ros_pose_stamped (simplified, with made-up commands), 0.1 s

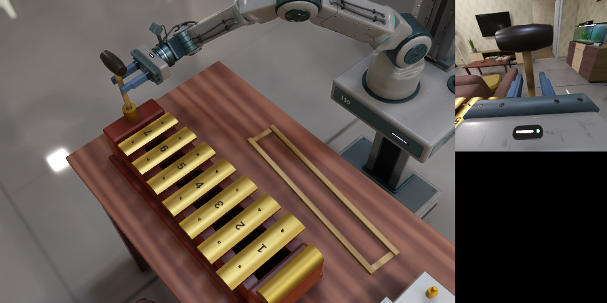R 712 -385 1123, 100 0 -5, 0 -100 1, 34. Camera 1001 479 1970, -34 -49 -81, -76 64 -7
pose: {position: {x: 0.7125, y: -0.3851, z: 1.1232}, orientation: {x: 0.724, y: 0.003, z: 0.689, w: 0.002}}
gripper: {position: 0.0344}

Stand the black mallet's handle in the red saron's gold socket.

pose: {position: {x: 0.6940, y: -0.3856, z: 1.1245}, orientation: {x: 0.725, y: 0.003, z: 0.689, w: 0.002}}
